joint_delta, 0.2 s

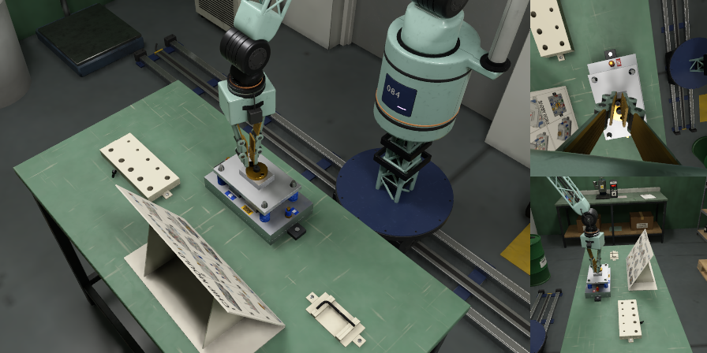R joints 3 38 110 0 32 108, 757 -35 153, 1 0 -100, -94 34 -1, 11. Torso joints 167. Base. Camera 1391 741 1198, -44 -50 -75, -74 67 -1

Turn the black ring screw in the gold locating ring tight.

R499500501502505700489 B500500500
